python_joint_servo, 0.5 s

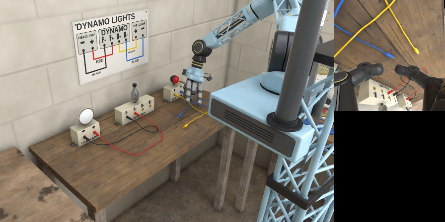R joints 57 74 49 99 -46 44 -139, 657 -151 943, -6 37 -93, -84 48 25, 21, tips 0 -24 157, 30 124 157, 0 21 160, -30 121 161. Torso joints 753. Base. Camera -369 865 1692, 66 -56 -50, -64 -77 3
arm.servo_j([1.001, 1.297, 0.852, 1.722, -0.811, 0.770, -2.433])
arm.gripper.move(0.021)
arm.move_thumb(0.000, -0.024, 0.157)
arm.move_index(0.030, 0.124, 0.157)
arm.move_middle(0.000, 0.021, 0.160)
arm.move_ring(-0.030, 0.121, 0.161)
torso.move(0.753)
base.move(0.000, 0.000, 0.000)

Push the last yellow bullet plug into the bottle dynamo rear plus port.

arm.servo_j([0.794, 1.151, 0.669, 2.042, -1.281, 0.533, -2.380])
arm.move_thumb(0.000, -0.024, 0.158)
arm.move_ring(-0.030, 0.124, 0.157)
base.move(0.000, 0.000, 0.001)
